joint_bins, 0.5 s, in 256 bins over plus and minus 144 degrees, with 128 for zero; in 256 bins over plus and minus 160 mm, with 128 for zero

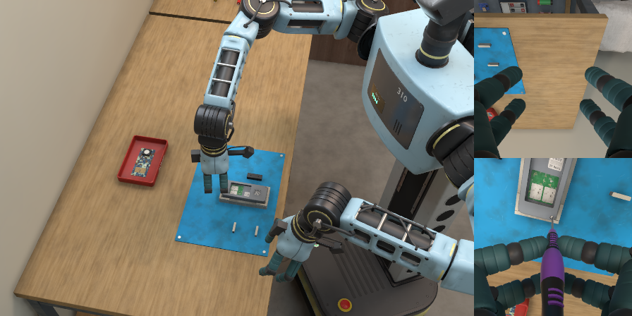R joints 102 17 -111 78 -75 75 162, 521 -52 76, 0 1 -100, 25 97 1, 3, tips 18 -10 107, 19 9 107, -19 5 109, -19 -5 109. L joints 123 67 -116 118 96 -70 -69, 478 233 178, 31 -17 -94, 49 87 0, 58, tips 19 37 131, 19 -36 131, -19 -37 131, -19 36 131. Torso joints 657. Base. Camera 707 680 1135, -19 -59 -79, -95 31 0

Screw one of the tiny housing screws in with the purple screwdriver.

127 127 130 127 127 130 102 0 128 128 128 128 128 127 128 128 128 128 128 128 128 128 128 128 128 128 128 132 128 128 128 128 128 128 128 128 128 128 128 128 128 128 128 128
